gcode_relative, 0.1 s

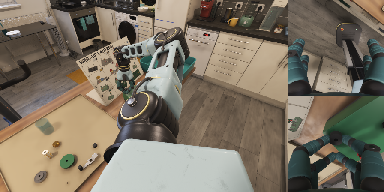R 234 -654 100, -2 15 -99, -99 -14 0, 18, tips 18 -17 131, 19 17 131, -19 5 126, -19 -6 126. L 329 226 344, 0 0 -100, 0 -100 0, 112, tips 19 66 131, 19 -66 131, -19 -66 131, -19 66 131. Base. Head -83 44. Camera 62 -83 624, 9 -71 -69, -99 -12 0

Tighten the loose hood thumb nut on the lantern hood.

T1 G91 G1 X3.1 Y-1.4 Z0.1 A0.0 B0.1 C-12.5 S2.8
